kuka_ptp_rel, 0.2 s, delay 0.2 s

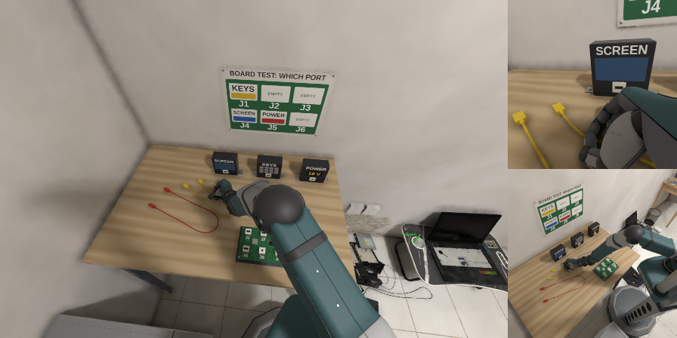R joints -68 65 87 -27 59, 291 678 -2, -30 64 -71, 91 42 0, 0, tips 18 38 106, 19 49 107, 7 44 68. Torso joints 686. Base. Head 38 51. Camera 0 220 783, 50 39 -77, 61 -79 0

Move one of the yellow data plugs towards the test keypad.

PTP_REL {A1 1.27, A2 -1.99, A3 5.93, A4 -4.07, A5 -0.19}
SET_thumb({thumb_x 0.9, thumb_y 1.4, thumb_z -0.8})
SET_index({index_x 0.0, index_y -1.0, index_z -1.0})
SET_middle({middle_x 0.0, middle_y -0.1, middle_z -1.4})
